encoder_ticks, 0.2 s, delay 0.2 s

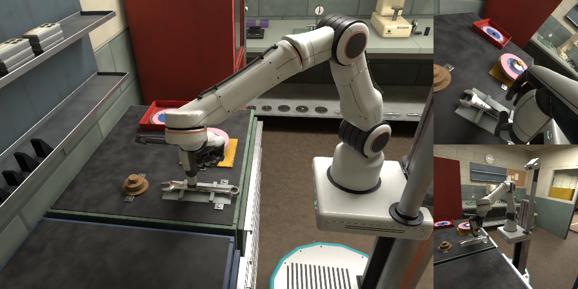R joints -37 21 89 -67 113 95, 544 205 53, 3 0 -100, 0 -100 0, 15, tips 24 40 155, 24 93 156, 9 62 105, -14 57 93, -30 55 85. Torso joints 578. Base. Camera 336 896 667, 17 -80 -57, -98 -17 -5
1632,2292,3057,1287,3332,3125,15,24,40,155,24,93,156,9,62,105,-14,57,93,-30,55,85,578,0,0,2048

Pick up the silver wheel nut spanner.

1631,2303,3046,1296,3334,3117,15,24,40,155,24,93,156,9,62,104,-14,57,93,-30,56,85,578,0,0,2048
